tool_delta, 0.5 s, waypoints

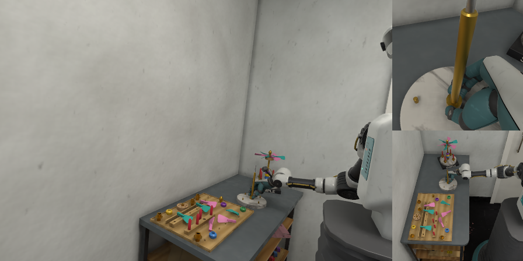R 377 506 1281, -50 87 -7, -16 0 99, 16, tips 15 30 124, 25 61 125, 6 62 125, -10 40 59, -21 40 53. Base. Camera 545, 1 12 99, 100 -9 0

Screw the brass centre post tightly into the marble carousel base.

R500499500490500518486t503529489i497486495m499485494r500501498l500501499 B500500500
